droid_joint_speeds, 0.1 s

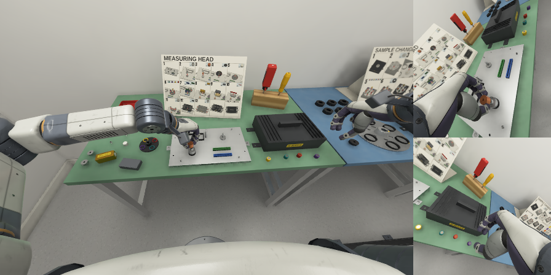R joints 95 105 -77 128 78 -75 37, 395 -456 190, 0 0 -100, 98 -21 0, 26, tips 15 26 124, 23 67 125, 6 67 125, -10 40 66, -21 39 60. L joints 84 40 -88 122 62 -62 42, 472 30 83, 0 0 -100, -70 71 0, 17, tips 16 -29 124, 24 -61 125, 6 -61 125, -10 -43 56, -22 -41 51. Torso joints 621. Base. Head -5 49. Camera 128 -7 510, 65 -5 -76, -8 -100 0

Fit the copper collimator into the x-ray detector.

[0.00, 0.01, -0.01, -0.01, 0.01, 0.01, -0.02, 0.73, 0.000, 0.000, 0.000, 0.000, 0.000, 0.000, 0.000, 0.000, 0.000, 0.000, 0.000, 0.000, 0.000, 0.000, 0.000, 0.00, -0.02, 0.00, 0.00, -0.01, -0.01, 0.02, 0.98, 0.000, 0.000, 0.000, 0.000, 0.000, 0.000, 0.000, 0.000, 0.000, 0.000, 0.000, 0.000, 0.000, 0.000, 0.000, -0.001, 0.000, 0.000, 0.00, 0.00, 0.00]
